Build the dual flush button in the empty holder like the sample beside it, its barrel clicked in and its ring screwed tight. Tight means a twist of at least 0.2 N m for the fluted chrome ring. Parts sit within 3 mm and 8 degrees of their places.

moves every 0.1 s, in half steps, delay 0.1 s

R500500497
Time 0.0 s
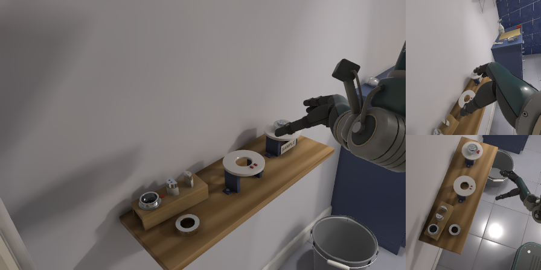C530 R541571390437545563568492573096t515488623i521606624m504606625r487607622l472604602e594493370

Rm500498500
Ri498500500m500481499r500489501l500498501
Ri496500500m500456485r500458494l502476507
Ri495500500m502445462r502436467l506446496
Rm502458456r503449447l507439468
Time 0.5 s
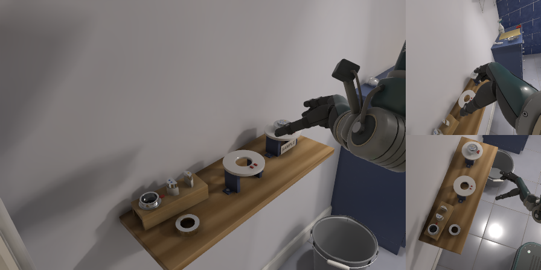C530 R541571390437545563568492573081t515488623i517606624m504562610r488563614l474578609e594493371

Ri498500500m502482468r502476456l504462454
Rl502488463
Rm500499494l500500483
Ri500499500m500500496r500501495l501500494
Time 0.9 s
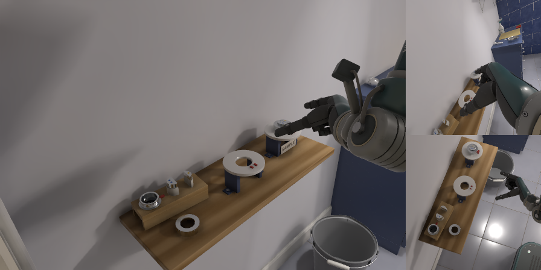C530 R541571390437545563568492573072t515488623i516605624m506544577r490539570l478539561e594493371

R495500496496502505500t500506501i500494501
R487504498490508513500t500511501i500489501m500500498
R472512501479516527500t500512501i499485501
R456520505470526543500t500513500i500486500
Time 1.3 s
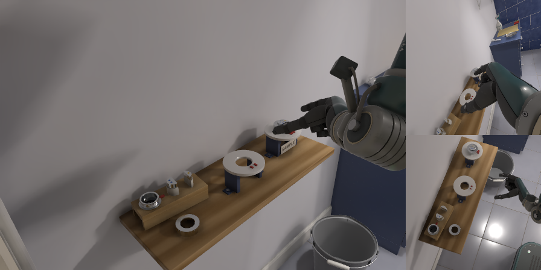C530 R537573391436543564573508568053t515499624i515591625m506544574r490540566l479539559e594495373

R446524505463534552500t500511500i500494500
R440526503461540558500t500506500i500496500
R438524498463544559500t500506500i500494500
R440524497462548559500t501514499i501483499m500500498r500500497l500501498
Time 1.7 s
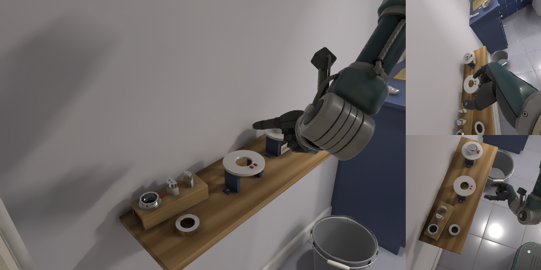C530 R527577392439536570577548542041t515508624i515585625m506544574r490540566l479539559e591504380

R438524496464548558500t500506500i500494500m501500500r500500499l500501500
R438524496465550556500t500497500i500505500m500500501r500500501l500500501
R436524494465552556500
R436522494466552555500r500500501e473542512
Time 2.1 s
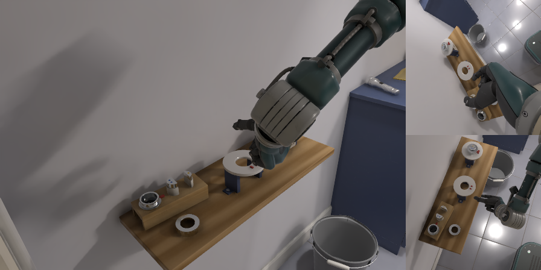C530 R513583393455533583554584495039t515510624i515583625m506544575r490540566l479539560e585514384

R436522494466554555500e476540509
R436520494465554553500e477540507
R435520493463556552500
R434518495464556551500
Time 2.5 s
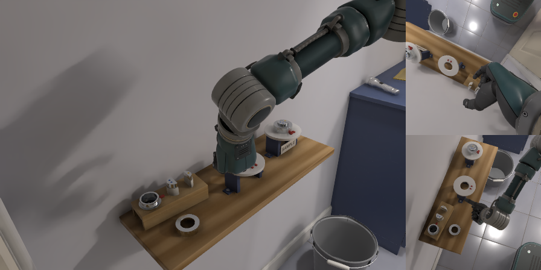C530 R501588393475542587512591460040t515509624i515584625m506544575r490540566l479539560e580522385

R434518495463556549500
R435516496464556548500
R436514499462558547500
R433514499462558547500e483538502
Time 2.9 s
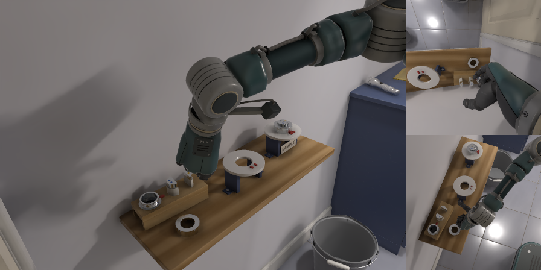C530 R490591393491557582469577444040t515509624i515584625m506544575r490540566l479539560e576531386

R433514499461558545500e486538502
R433514499461558545500e484540501
R433514502459558544500e484544501
R434514505457558543500e487546500
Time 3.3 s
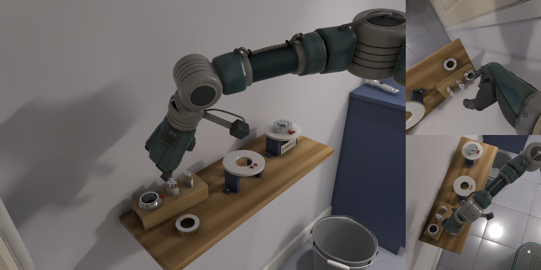C530 R477595393501577564427544449040t515509624i515584625m506544575r490540566l479539560e573539386

R434514505456556542500e484544498
R436518504455554539500e481544496
R445522503462546534500
R459530501471536525500
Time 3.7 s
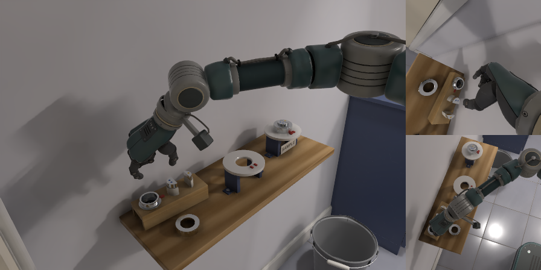C530 R463600394497593535403506476040t515509624i515584625m506544575r490540566l479539560e570547386

R476534499482522517500
R488530499
R497518498
R501508496500500500500
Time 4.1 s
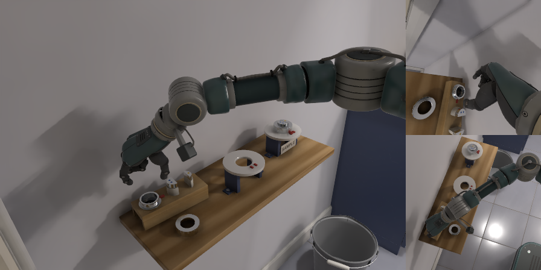C530 R461606394495595531402500482040t515509624i515584625m506544575r490540566l479539560e569552386

hold
R500500497
hold
hold
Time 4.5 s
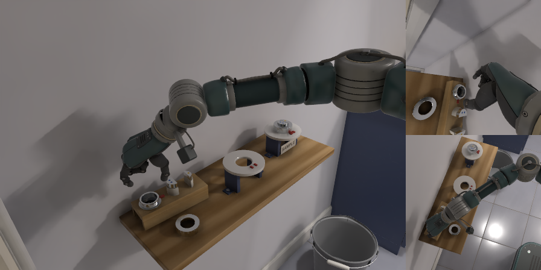C530 R461606394495595530402500483040t515509624i515584625m506544575r490540566l479539560e569553386

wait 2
R501498496
R502498494
R502498494
R501498496
hold
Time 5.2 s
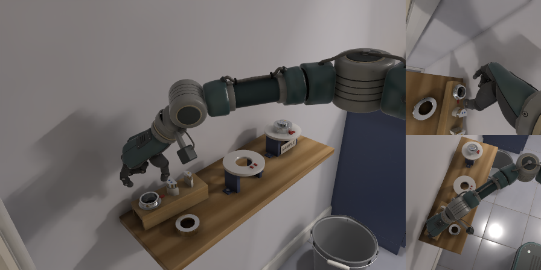C530 R461606393495595530402500483040t515509624i515584625m506544575r490540566l479539560e569553386

hold
R500500497
R497510508
R494522518
R491538528
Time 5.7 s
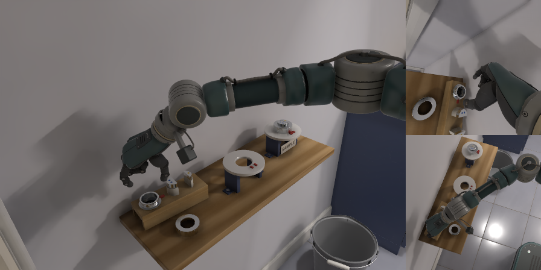C530 R460609396495595530402500483040t515509624i515584625m506544575r490540566l479539560e568554385

R490548533502500501500
R492554524
R496554509
R501546498e493524492
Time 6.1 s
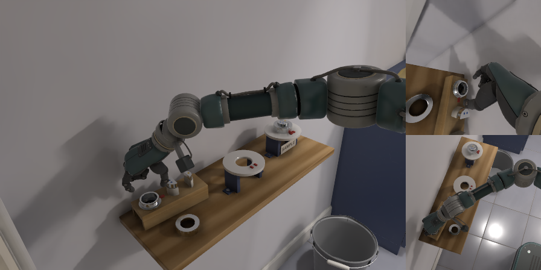C530 R459618400495595530402500482040t515509624i516584625m506544575r490540566l479539560e566561383

R502534497t500504500i500497500e492516494
R501522496t500507500i500494500e492512494
R500516497e492510494
R500508497t500504500i500495500
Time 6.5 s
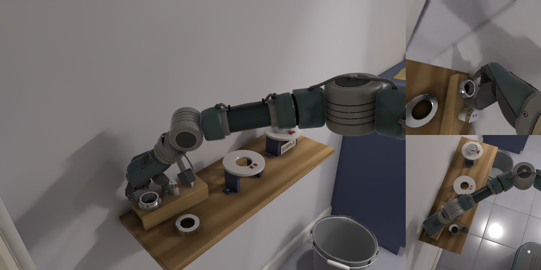C530 R459624401494595531402500482033t515514624i516579625m506544575r490540566l479539560e565563382

Rt500503500i500495500
Rt500503500
Rt500503500i500496500
Rt500499500i500501500
Rt500507499i500493499m500500499r500500499l500500499
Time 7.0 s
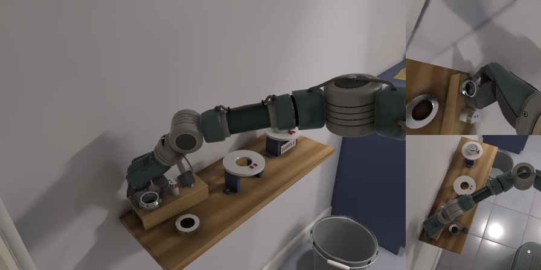C530 R459624401494595531402500482028t515516624i516576625m506544575r490540566l479539560e565563382

Rt501515497i501485497m500500497r500500497l501500497
Rt501522495i502479495
Rt501520496m500500497r500500497
Rt501518497i502482496m500500497r500500497l501500497
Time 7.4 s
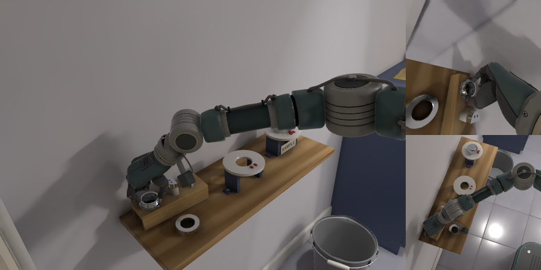C530 R459624400494595531402500482021t515521623i516571624m506544572r490540563l479539557e565563382

Rt501512498i501489498m500500497
Rt501510498i501490498m500500497r500500497
Rt501511498i501488498m500500497r500500497l500501498
R501500498t502513497m500500497
R501490498t502514497i502487497m500500497r500501498
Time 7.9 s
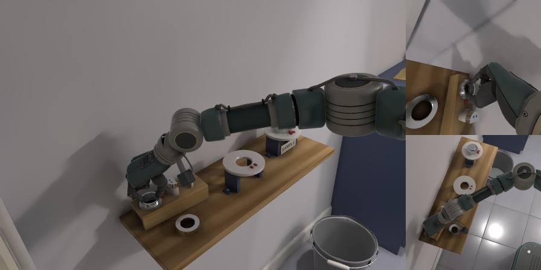C530 R459623400494595531402500482017t514524624i515568625m506544567r490540559l479540553e565563382

R503472500t502515496i502486496m500501498l500501499
R502448497t501510498i501489497m500501498r500501498l500501499
R502432497500502500500t500505499i500495499m500501498l500501498
R504426498r500501498
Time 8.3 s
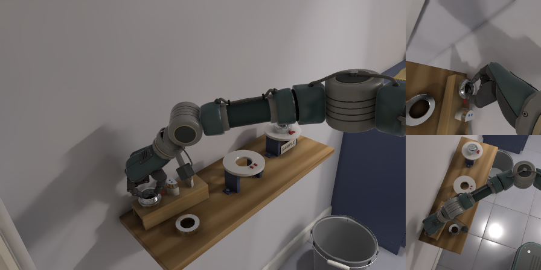C530 R459615401494595531401500483017t515525624i515568625m506545564r490541557l479541552e566559384

R513432502501508498500l500501499
R529446512501520498500r499501499
R553468523501536498500r499501499e537458523
R573484536500552500500t501506499i501494498
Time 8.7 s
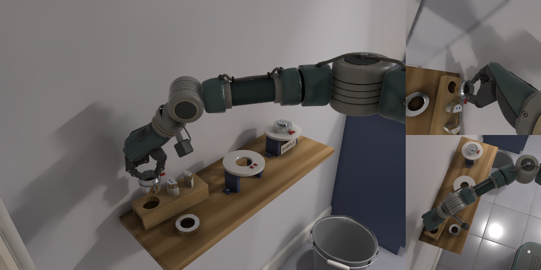C530 R464604403499595532400500496017t515525624i515568625m506545563r490542556l478542551e571551387

R589494542500560500500t501508499i501492498
R592498544500564500500t501510498i502489497r500501500
R592500547501566498500t501513497i502488497e544480518
R591500546501568498500t501515496i502486496e538480513
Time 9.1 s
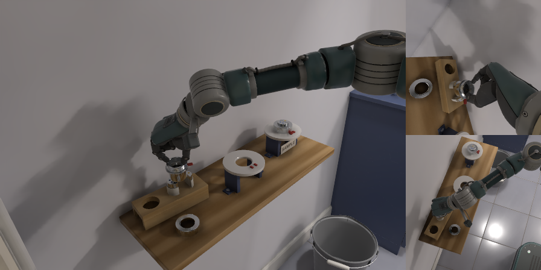C530 R481603411510595530405499533017t515524624i516568625m506545563r490543556l478542551e582545392

R592500547500568497500t501517495i502484495e532486511
R593502546500566497500e532496511
R594502548501566498500e530498510
R594502548501566498500e528500509
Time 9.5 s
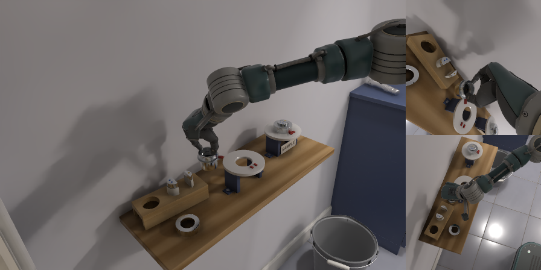C530 R500604421523595522430500571017t515525624i516568625m506545563r490543556l478542551e590543395

R587504544500562500500e520500507
R577512538498554499500
R557514528500540497500
R534514515500524497500t501510498i501490498m500500499
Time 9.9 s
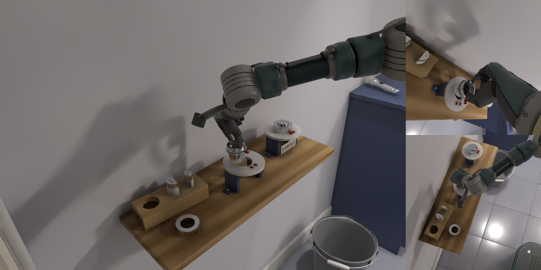C530 R517605430529595511464500593017t515525624i516568625m506545563r490543556l478542551e595544397

R515510504501512498500t501505499i501495499
hold
hold
hold
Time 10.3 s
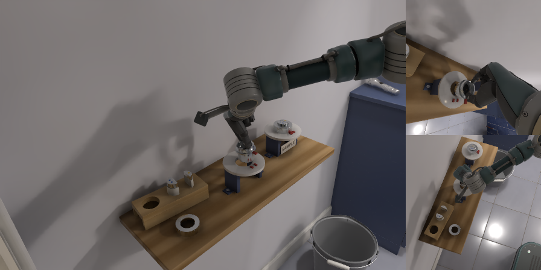C530 R520607431531595509472500596017t515524624i516568625m506545562r490543556l478542551e595544397

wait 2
R498500499499500502500
R498502499497500508500
R498504499497500510500
R500504497496502512500
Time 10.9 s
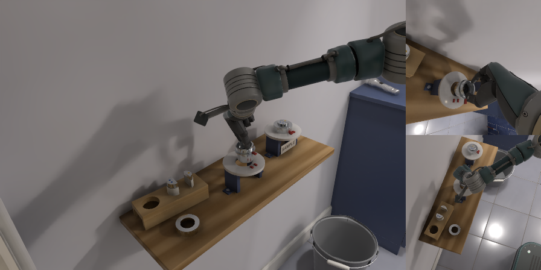C530 R520608431527596508472500596017t515524624i516568625m506545562r490543556l478542551e597545397

R498504496496502509500
R498506496498500506500
R500510497
R500510497
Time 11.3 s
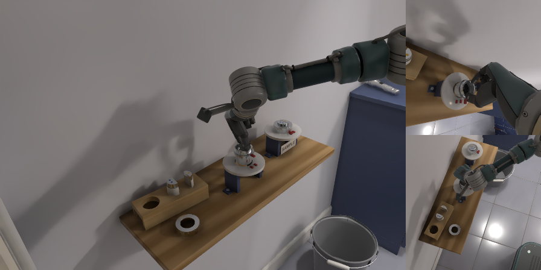C530 R520610431522597506472501596017t515524624i516568625m506545562r490543556l478542551e598547398

R500510497
R500510497
R500512497
R500510497
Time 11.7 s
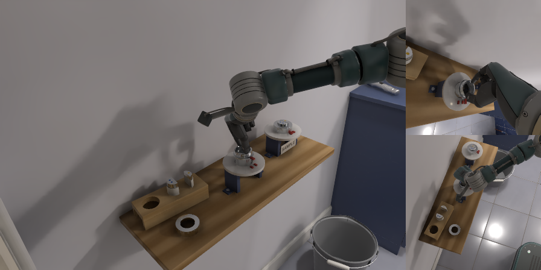C530 R520612431523597506472501596017t515524624i516568625m506545562r490543556l478542551e598548398

R500510497
R500508497
R501510496
R500510497
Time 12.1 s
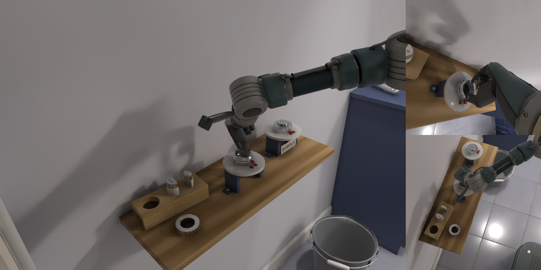C530 R520614431523597506472501596017t515524624i516568625m506545562r490543556l478542551e598549398

R500510497e498500499
R500510497
R501508496
R500510497500502500500
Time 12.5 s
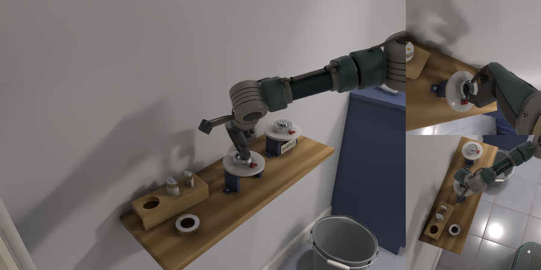C530 R520616431523597506472501596017t515524624i516568625m506545562r490543556l478542551e597549398

R500512497t500506499i500494499
R500516497t501509498i501492498
R501520496498502499500t501511498i501490498
R502524497t502513497i502488497
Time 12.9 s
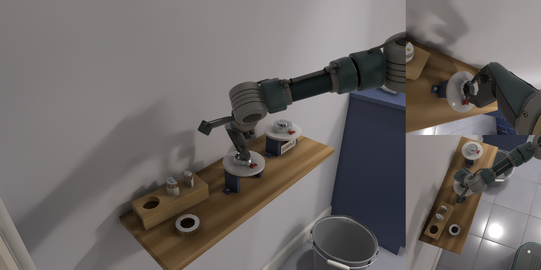C530 R519617431522597506473500596018t514524624i515567624m506545562r490543556l478542551e597550397

R502528497498502499500t503516496i502486496
R502532497t503518495i502485495
R504536495498502499500i503485496
R504540495
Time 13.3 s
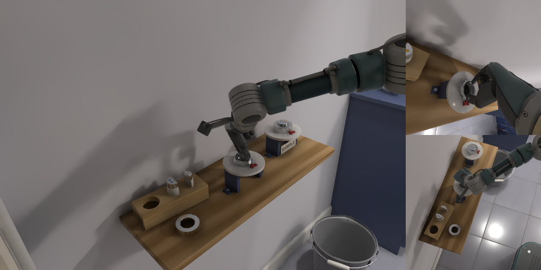C530 R519617432521597507475499597018t513523624i515566624m506545562r490543556l478542551e596551397

R504544495
R504548495
R504554495
R496504502500500500500
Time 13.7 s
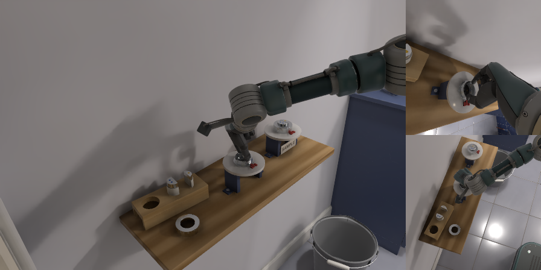C530 R519617432521597507475498597018t512523623i515566624m506545562r490543556l478542551e596551397

hold
hold
hold
hold
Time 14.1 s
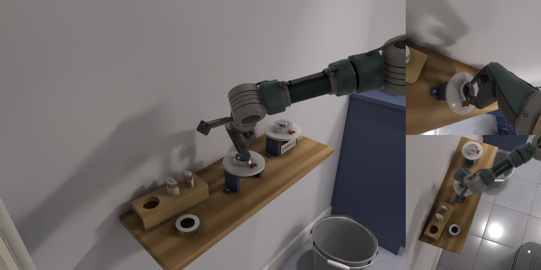C530 R519617432521597507476498597019t512521624i516564624m506545562r490543556l478542551e596551397

hold
R497498498
R497490498
hold
hold
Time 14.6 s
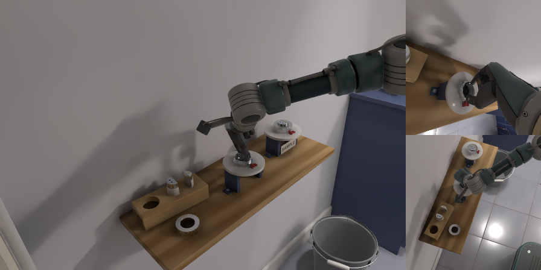C530 R519617432522597507476499597019t513521624i516564624m506545562r490543556l478542551e596551397

hold
R497494498t503518496i501490497m500500501
R498496496t503507499i500501500m500499505r500498504l500500502
Rt502494500i499514501m500499510r500497508l501497505
Rt502489501i499518501m500500508r500498506l501497507
